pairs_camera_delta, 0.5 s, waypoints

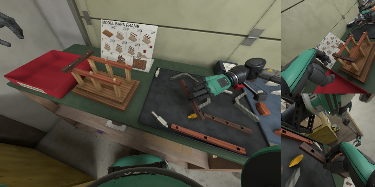R 243 20 430, -51 41 76, -77 17 -61, 15, tips 15 36 126, 21 66 128, 4 65 127, -10 41 66, -22 39 60. L -462 -197 335, 29 43 85, -77 63 -6, 36, tips 15 -21 124, 23 -73 126, 6 -73 126, -10 -41 66, -22 -39 59. Base. Camera 446, 1 -62 -78

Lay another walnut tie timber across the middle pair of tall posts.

R: position x=-29 y=-53 z=+14 rotation rx=-1.7 ry=+1.2 rz=+31.7 grip=-14 thumb thumb_x=-2 thumb_y=+21 thumb_z=-7 index index_x=+0 index_y=-8 index_z=-2 middle middle_x=+0 middle_y=-12 middle_z=-4 ring ring_x=+0 ring_y=+0 ring_z=-1 little little_x=+0 little_y=+0 little_z=+0 | L: position x=+0 y=+0 z=+0 grip=+1 thumb thumb_x=-1 thumb_y=+0 thumb_z=+0 index index_x=+0 index_y=+0 index_z=+0 middle middle_x=+0 middle_y=+0 middle_z=+0 little little_x=+0 little_y=+0 little_z=+0 | base forward=+0 left=+0 turn_left=+0.0
